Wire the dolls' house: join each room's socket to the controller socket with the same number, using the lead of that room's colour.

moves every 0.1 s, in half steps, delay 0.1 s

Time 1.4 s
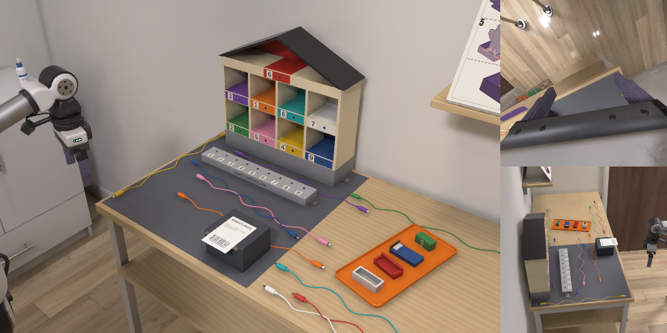C532 R393667510500600501444499583110e335634444

hold
B503501501
B511503505
B522505511
B533508516
B543511521
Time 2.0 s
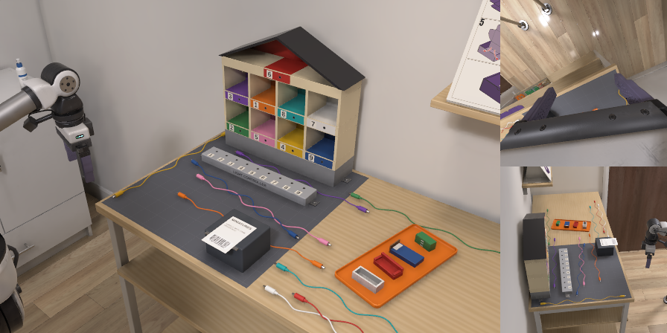C532 R393667515500600501443499582110e337634447

B552514525
B559516528
B564517530
B566518532
B567518533
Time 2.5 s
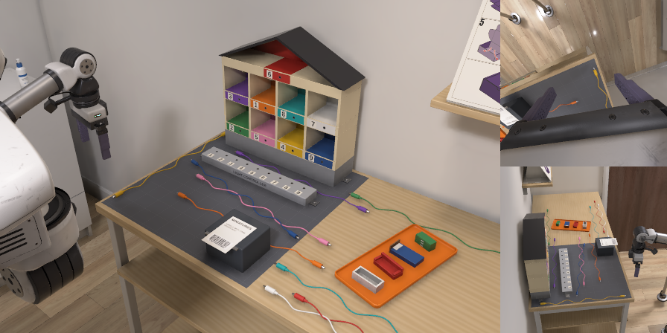C532 R396667546500600501434499575110e347634473

B565518532
B563517530
B558515528
B551513525
B542511521
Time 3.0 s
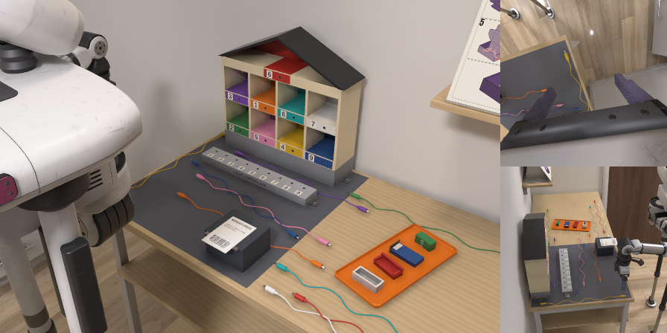C532 R395667573500600500427499568110e353634494

B533509516
B522506511
B511503506
hold
hold
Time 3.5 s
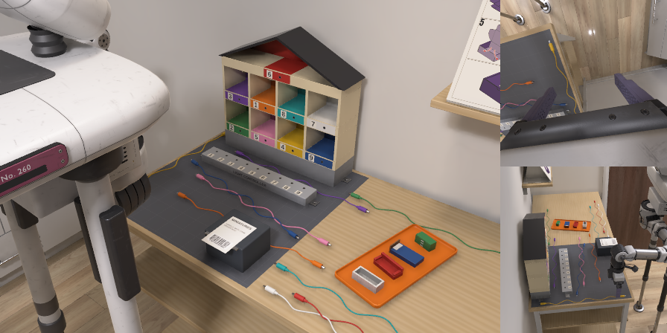C532 R393667585500600500424499565110e355634506

hold
hold
hold
hold
R500500500500546500460e499458487
R500500500500592500460e503424483
